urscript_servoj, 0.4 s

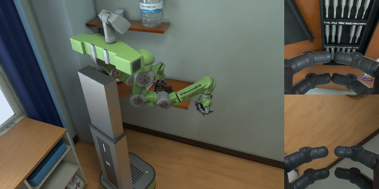R joints 45 -15 76 58 105 165 -10, 369 -486 1080, 0 0 -100, 34 94 0, 8, tips 18 -12 130, 18 12 130, -18 12 131, -18 -11 131. L joints -17 32 0 67 133 103 107, 647 88 937, 29 18 -94, -53 85 0, 1, tips 18 10 131, 18 -8 131, -18 -8 130, -18 8 130. Torso joints 846. Base. Camera -700 -900 2093, 58 54 -61, 65 -76 -4
servoj([0.7872, -0.2684, 1.3248, 1.0114, 1.8308, 2.8782, -0.1807]) # right
rq_move(240) # right
set_thumb([0.018, -0.012, 0.130]) # right
set_index([0.018, 0.012, 0.130]) # right
set_middle([-0.018, 0.012, 0.131]) # right
set_ring([-0.018, -0.011, 0.131]) # right
servoj([-0.3026, 0.5561, -0.0064, 1.1685, 2.3210, 1.7916, 1.8706]) # left
rq_move(252) # left
set_thumb([0.018, 0.010, 0.131]) # left
set_index([0.018, -0.008, 0.131]) # left
set_middle([-0.018, -0.008, 0.130]) # left
set_ring([-0.018, 0.008, 0.130]) # left
set_torso([0.846])
set_base([0.000, 0.000, 0.0000])

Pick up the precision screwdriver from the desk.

set_thumb([0.018, -0.011, 0.130]) # right
set_ring([-0.018, -0.012, 0.131]) # right
rq_move(238) # left
set_thumb([0.018, 0.012, 0.130]) # left
set_index([0.018, -0.012, 0.131]) # left
set_middle([-0.018, -0.011, 0.130]) # left
set_ring([-0.018, 0.011, 0.130]) # left
set_base([0.000, 0.000, -0.0004])
